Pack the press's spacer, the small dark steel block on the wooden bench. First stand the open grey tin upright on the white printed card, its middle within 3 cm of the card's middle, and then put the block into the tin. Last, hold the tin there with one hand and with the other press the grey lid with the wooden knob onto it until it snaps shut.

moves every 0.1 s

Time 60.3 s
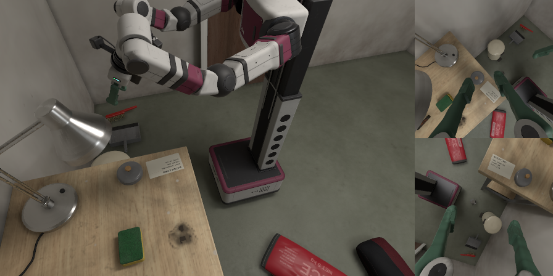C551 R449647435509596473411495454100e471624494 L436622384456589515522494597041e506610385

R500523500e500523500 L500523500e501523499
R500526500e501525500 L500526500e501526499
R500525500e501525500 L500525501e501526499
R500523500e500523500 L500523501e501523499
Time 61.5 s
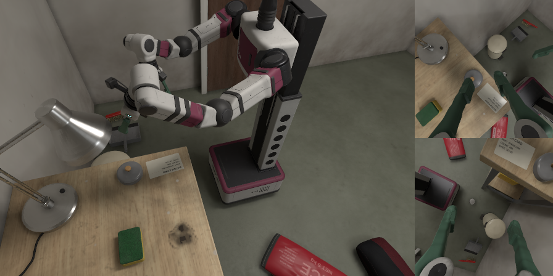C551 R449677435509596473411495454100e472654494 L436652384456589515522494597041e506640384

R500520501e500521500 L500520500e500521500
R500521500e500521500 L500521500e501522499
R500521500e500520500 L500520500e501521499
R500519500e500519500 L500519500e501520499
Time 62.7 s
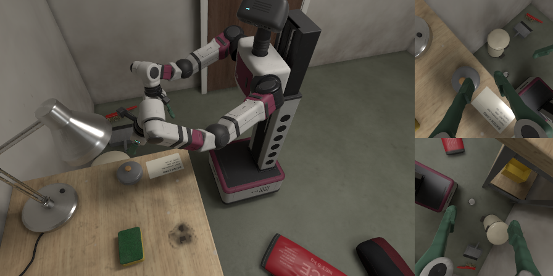C551 R449705435509596473411495454100e472682494 L436680384456589515522494597041e506668384

R501522500e500523500 L500522500e501523499
R501521500e500521500 L500521500e500521500
R500520500e500520500 L500519500e500520500
R500518500e499518500 L500517500e500519500
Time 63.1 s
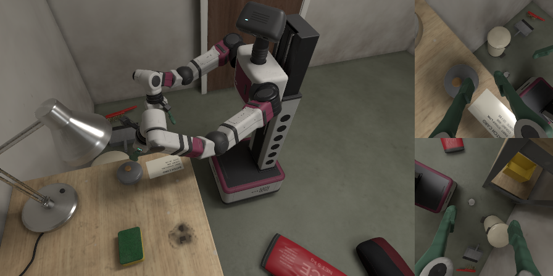C551 R449715435509596473411495454100e472691494 L436690384456589515522494597041e506677385

R500514501e499516500 L500515500e500517500
R500511501e499512500 L500511501e500513500
R500507500e500507500 L501507501e500508500
R500503500
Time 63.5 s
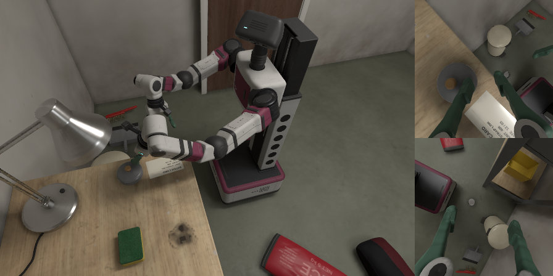C551 R449720435509596473411495454100e471696494 L436695384456589515522494597041e506683385

hold
hold
hold
R502495493496502497500 L500488490500500505500
R504489486491504495500 L499476479500501509500
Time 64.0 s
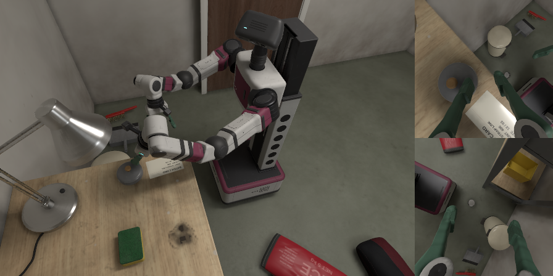C551 R449719434510595470411496455100e471696494 L435693382453587515522495597041e507682384

R505483481488505494500 L498479473500501512500
R505480479486505493500 L495488472500501514500
R504480478485505493500 L494494476500501512500
R503481478485505493500 L496496483500500510500
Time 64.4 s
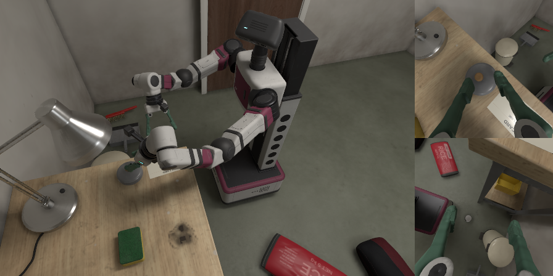C551 R451711424517586451407497463100e471694494 L434686370439577516525499597041e512679379

R503479478485505494500 L498498492500500506500
R504479478485506494500
R505479478484506494500 L500500500
R504479479484505495500
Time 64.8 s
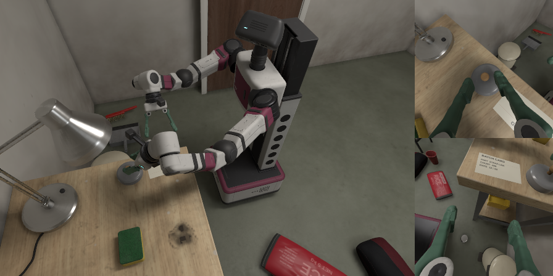C551 R453701414519570432404499472100e471694494 L434685368435574517525500597041e513680378

R504479478484505496500
R504480478485505496500
R503481481486505496500
R503483483487504497500
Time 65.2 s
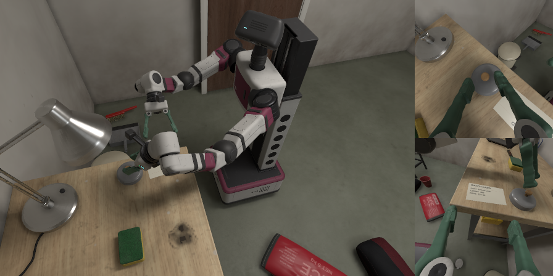C551 R455692405518552417402500479100e473696492 L434685368435574516525500597041e513680378

R502486487489503498500
R501490490492503498500
R501495495495502499500
hold
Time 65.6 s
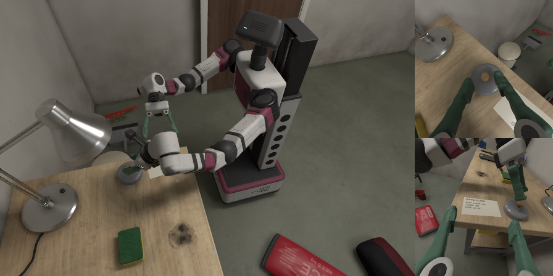C551 R455688400515541410401500483100e474698491 L434686368435574516525500597041e513680378

R500500500
hold
R500500502
R498501515503500501500
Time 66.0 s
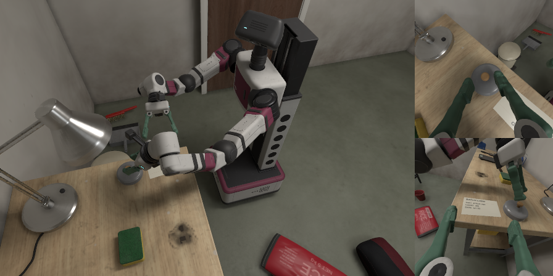C551 R455688401515541410401500483100e474699491 L434686368435574516525500597041e513680378

R495503530505500501500
R493505540507500501500
R492506546508499501500
R492506548509499501500
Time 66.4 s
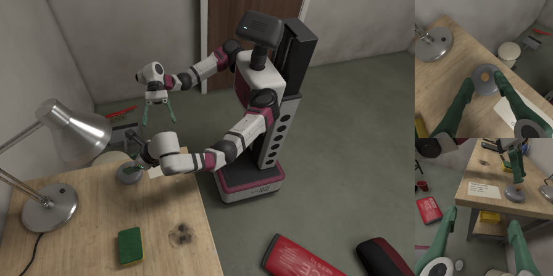C551 R452690420514551415401500484100e470703499 L434686368435574517525500597041e513680378

R492506549509500501500
R492505549509500501500
R492505548509499501500
R492506548509499501500
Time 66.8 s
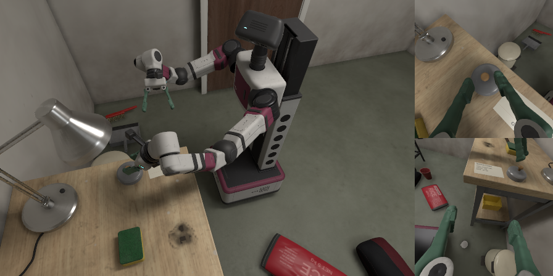C551 R448692441513561422401499484100e465705512 L434686368435574517525500597041e513680378

R492506548509499501500
R492505544508499501500
R493504539507500501500
R495503531506500500500
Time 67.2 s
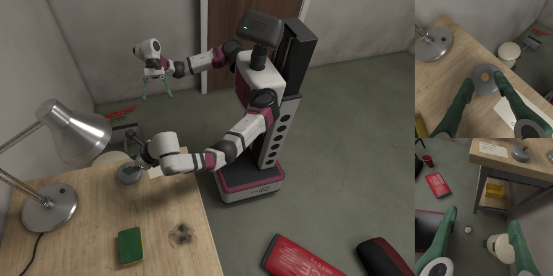C551 R445694459511569429401499484100e461704524 L434686368435574517525500597041e513680378

R497503523505499500500
R498502512 L500500500
R499500504
R500500501501500500500
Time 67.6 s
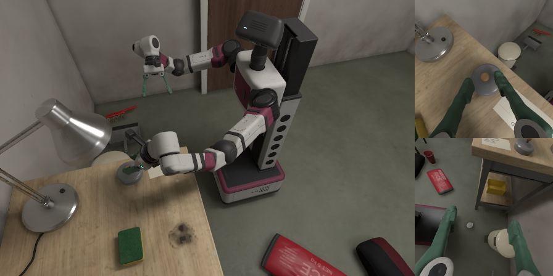C551 R444695464512572431401500483100e461703528 L433686368435574516525500597041e513680378

hold
R500500502500501500500 L499499502500500500540
R499502515501506500500 L496498512500502499540
R497505530501512500500 L493498524501505498540
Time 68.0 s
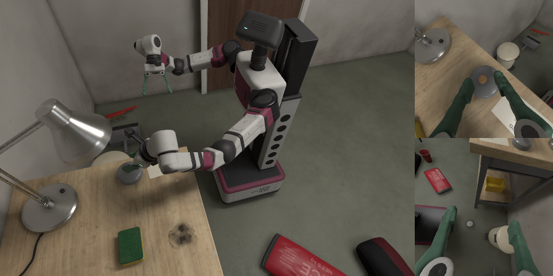C551 R443695468507573432401500490100e461704530 L432685371436575518527499596041e512680379

R495507541501516500500 L489502536501508498540
R495508546502518500500 L486507545500510497540
R495508547502518500500 L487509549500511497540
R495508547502518499500 L490509550501511497540
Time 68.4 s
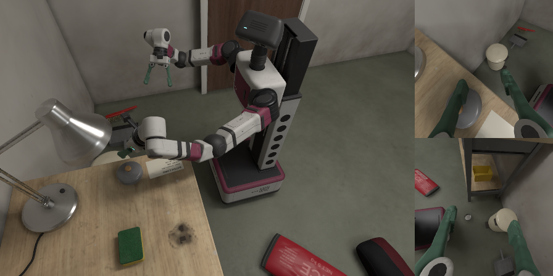C551 R441699489488574434402499518100e463707551 L426688392443577528541497591069e505682386

R495508547502519499500 L492509551501511497535
R495507546502519499500 L493508551500511497500
R496507547502518499500 L496507552500511497500
R496508547502518499500 L499507552500512498500
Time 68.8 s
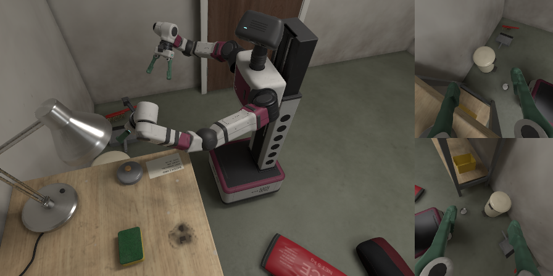C551 R438702510470576442411500545100e473704574 L424692415452580537556495583100e497685395

R496508547502518499500 L501507551500512498500
R496508547502518499500 L503507551501511497500
R496507544502517499500 L504506552501511497500
R496506540502516499500 L506505552500512498500
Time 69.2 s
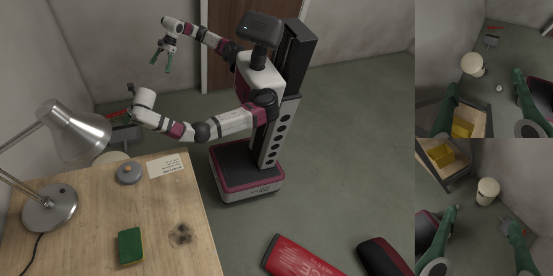C551 R436706530457578454426499568100e489694594 L425695438463581545570493571100e492688406

R497505532501513499500 L510504551500512498500
R498504523500509499500 L512504550500511498500
R499502513500505499500 L514504549499511498500
L515504549500511498500
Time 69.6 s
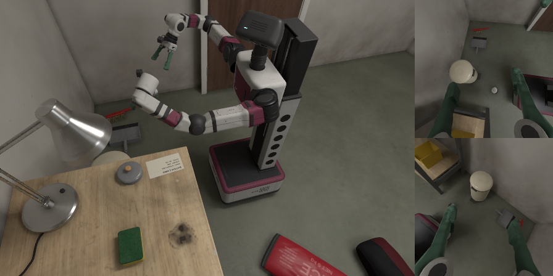C551 R436707539453579460435500576100e500683601 L430697461473583550581491558100e488691418

L516503545500511498500
L516502539500510499500
L514501531500508499500
L511501523500506499500
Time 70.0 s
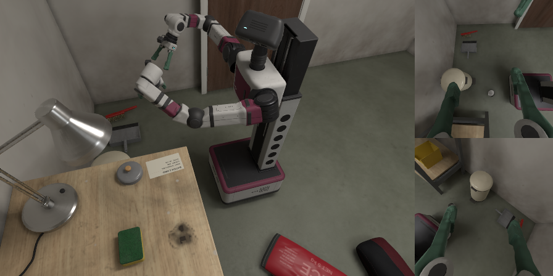C551 R436707539453579460435500576100e500683601 L436698477482583552588490547100e486692429

L506500512
hold
hold
hold
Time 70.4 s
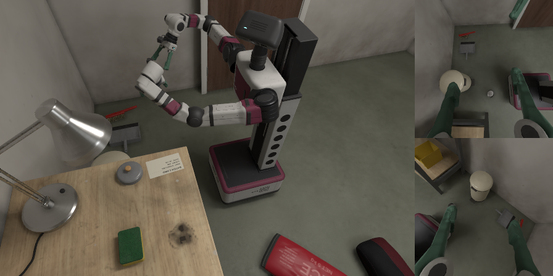C551 R435707539453579460435500576100e500683601 L437698479483583553588490546100e486693431

L500500500
R500501500 L500501500
R500503500e499504500 L500503500e500503500
R500507500e500508500 L500507500e500506500
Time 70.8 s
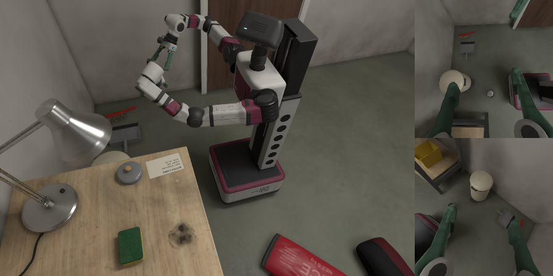C551 R436708539453579460435500576100e500683601 L437699479483583553588490546100e486693431

R500510500e500511500 L500510500e500510500
R500513500e500514500 L500514500e500513500
R500517500e500517500 L500517500e500516500
R500520500e500519500 L500520500e500519500
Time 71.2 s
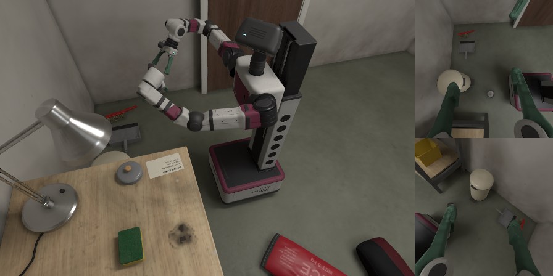C551 R435715539453579460435500576100e500690601 L437706479483583553588490546100e486699431

R500523500e501520500 L500523500e500522500
R500523500e501520500 L500523500e500523500
R500520499e500519500 L500520500e500520500
R501516499e500517500 L501517500e500516500
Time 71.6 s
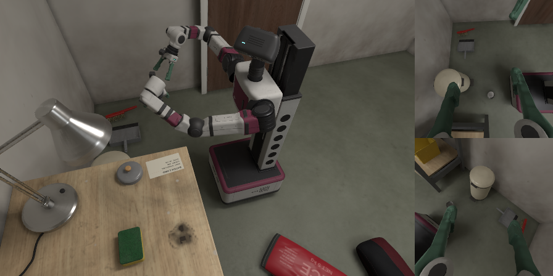C551 R435725539453579460435500576100e501699601 L437716479483583553588490546100e487709431

R501516500e500517500 L501517500e500517500
R500518500e500519500 L500518500e500518500
R500518500e500518500 L500518499e500517500
R500517500e500518500 L500517499e500517500
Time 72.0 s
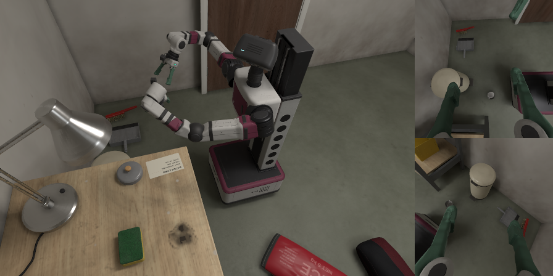C551 R436733539453579460435500576100e501707601 L437724479483583553588490546100e486717431

R500519500e500519500 L500519500e500518500
R500518500e500518500 L500517500e500517500
R500517500e500517500 L500517500e500517500
R500515500e500517500 L500516500e500516500
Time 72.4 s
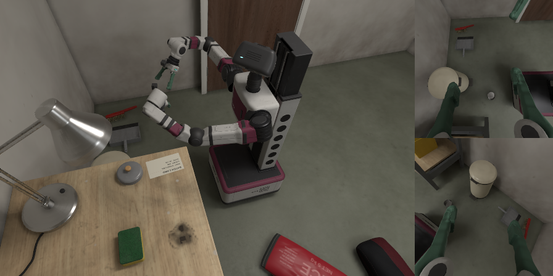C551 R435741539453579460435500576100e501715601 L437732479483583553588490546100e486725431

R500516500e500517500 L500517500e500516500
R500518500e500517500 L500518500e500517500
R500516500e500516500 L501515500e500515500
R501516500e500516500 L501515500e500515500
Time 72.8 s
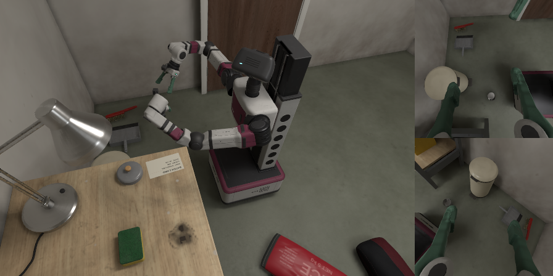C551 R435748539453579460435500576100e501722601 L437739479483583553588490546100e487733431

R501517500e500518500 L500518500e500517500
R500518500e500519500 L500519500e500518500
R500518500e500519500 L500518500e500518500
R500520500e500521500 L500520500e500520500
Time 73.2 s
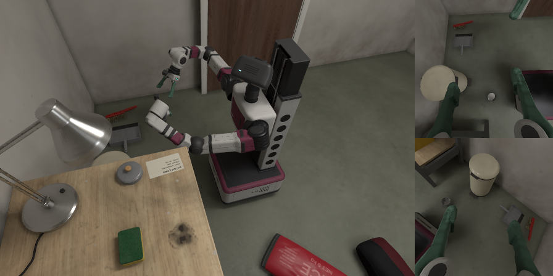C551 R436757539453579460435500576100e501730601 L437748479483583553588490546100e486741431

R500522500e500521500 L500522499e500521500
R500519500e500519500 L500519500e500518500
R500518500e500519500 L500518500e500518500
R500518500e500519500 L501518500e500518500
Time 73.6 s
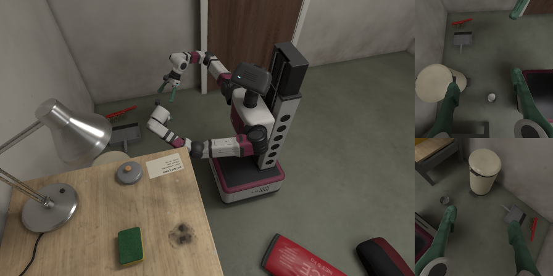C551 R435766539453579460435500576100e501739601 L437757479483583553588490546100e486750431

R500518500e500518500 L500518500e500517500
R500517500e500518500 L500517500e500517500
R500518500e500518500 L500518500e500518500
R500517500e500517500 L500517500e500517500
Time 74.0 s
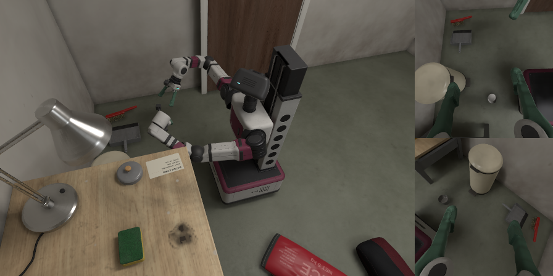C551 R435774539453579460435500576100e501748601 L437765479483583553588490546100e486758431

R501517499e500517500 L500517500e500517500
R501517500e500518500 L500518500e500517500
R500519500e500520500 L500520500e500519500
R500519500e500520500 L500519500e500519500
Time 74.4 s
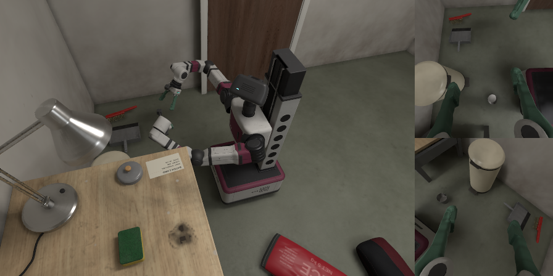C551 R435782539453579460435500576100e501756601 L437773479483583553588490546100e486766431

R500520500e500520500 L501519500e500519500
R500519500e500519500 L501519499e500519500
R500518500e500518500 L500518500e500518500
R500516500e499517500 L500516500e499515500
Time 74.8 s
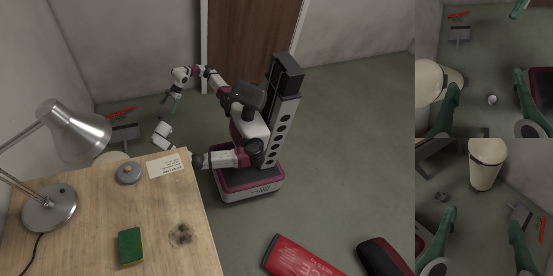C551 R435790539453579460435500576100e501764601 L437781479483583553588490546100e486775431

R500512500e499516499 L500512500e499512500
R500509500e499513499 L500509500e499509500
R500505500e500508500 L500505500
hold
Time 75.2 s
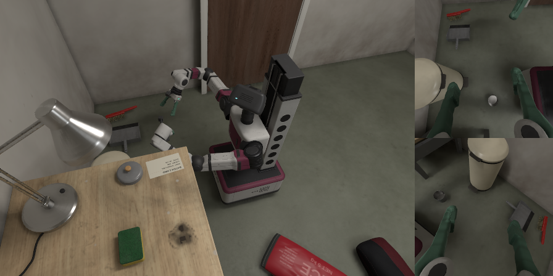C551 R435794539453579460435500576100e500770601 L437785479483583553588490546100e486779431

hold
hold
hold
R501513488498496503500
R501527476496492505500
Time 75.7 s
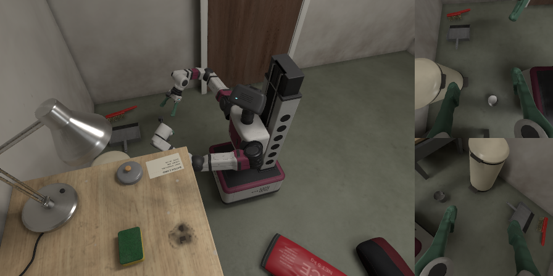C551 R436796537453577458433500574100e500772601 L437785479483583553588490546100e486779431

R501536471494490506500
R503540469493489507500
R506543470493489506500
R508544472493489506500
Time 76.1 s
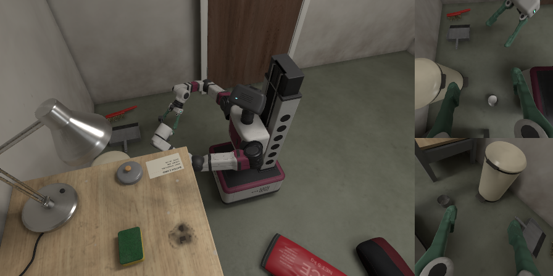C551 R437813523454568443422500563100e499795597 L437785479483583553588490546100e486779431

R510545474493490505500
R511546477493490504500
R511547479493490504500
R512547480494491504500
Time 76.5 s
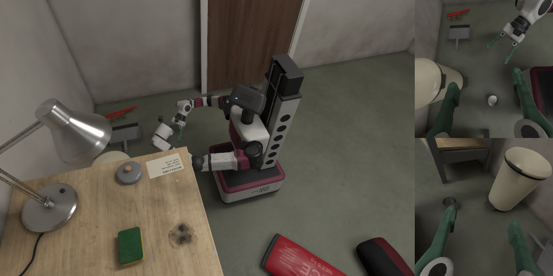C551 R442834512459558429413500550100e508820587 L437785479483583553588490546100e486779431

R514547482494491504500
R515548484494491503500
R515548485494492502500
R516548486494492503500
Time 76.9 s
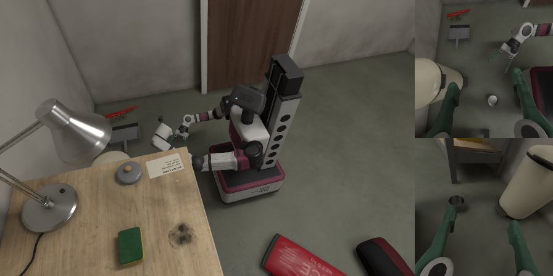C551 R448856505467548419407500538100e521836572 L437785479483583553588490546100e486779431

R516548487494492503500
R517548488495492502500
R517548489495493502500
R517548490495493502500
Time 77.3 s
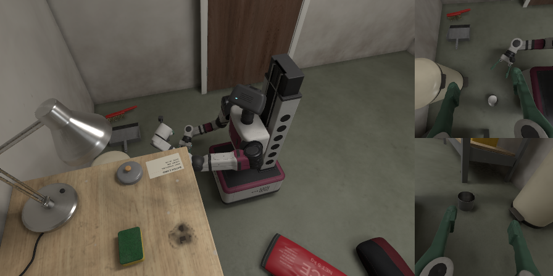C551 R456877499475539411404500527100e526843559 L437785479483583553588490546100e486779431

R517545491496493501500
R515540493496494501500
R512533495497496501500
R509525496499497500500
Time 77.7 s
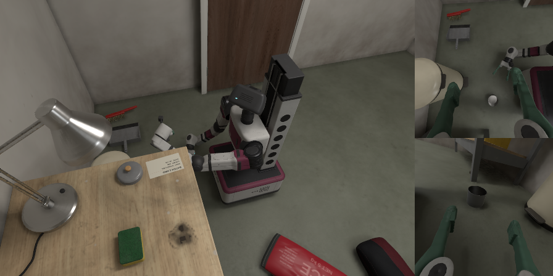C551 R462895496483531407402500518100e521844550 L437785479483583553588490546100e486779431

R505513498500498500500
R502504499
hold
hold
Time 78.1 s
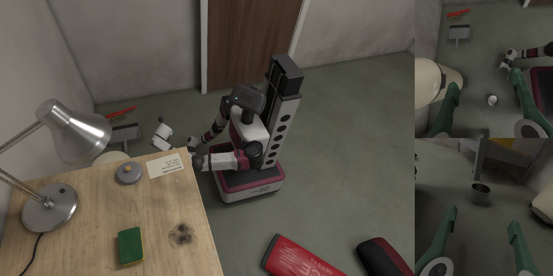C551 R464898495484531406401500516100e518844548 L437785479483583553588490546100e486779431

R496492491502495500500 L508509488503496502470
R492483481503490500500 L516519475506491505500
R489477475503487499500 L520525466508489506500
R488473472503485499500 L523527463508488506500
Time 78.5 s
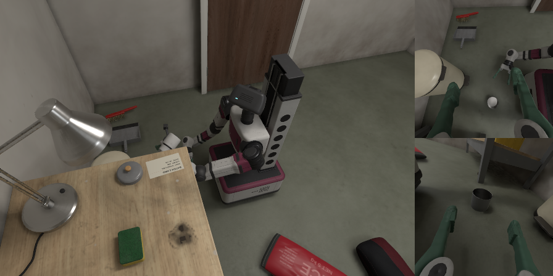C551 R461892488497534406400500504100e513843547 L443791470471577556583492555099e491796422

R488472471504484500500 L524529462507487506500
R488473471504484500500 L523529461506487507500
R488472471503485500500 L522529461506487507500
R488473471503485501500 L522529460505487506500
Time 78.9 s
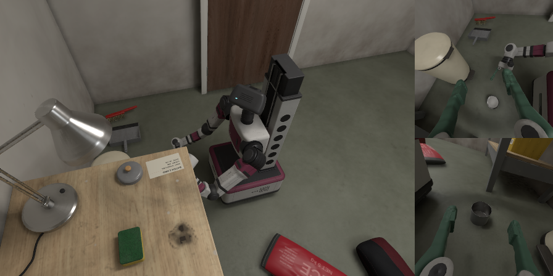C551 R455880475519539410402500480100e499838539 L453804453450567556571494570070e509817406

R489476474503486501500 L522529460504487505500
R490478478503488501500 L522529461504487506500
R492482482503490501500 L522528461503487506500
R494487487502493501500 L522528460502487505500
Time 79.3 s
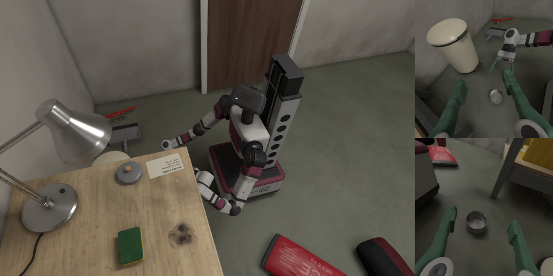C551 R451870464535544417408500461100e485829530 L463817435434558547555496583070e538826390

R497493493501496500500 L522528460502487505500
L522528460502487505500
L521529459501486504500
L520529459500486504500
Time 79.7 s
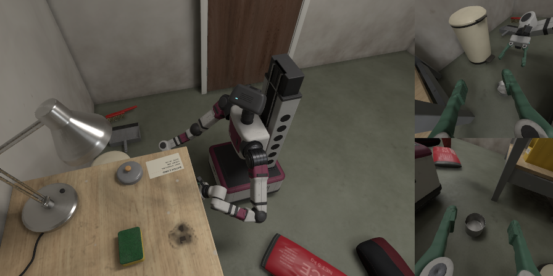C551 R450868463538544419409501458100e482826528 L474830417422553533537496593070e569821380

L519529458500486503500
L517529457500486502500
L515529456499486502500
L513529455499485502500
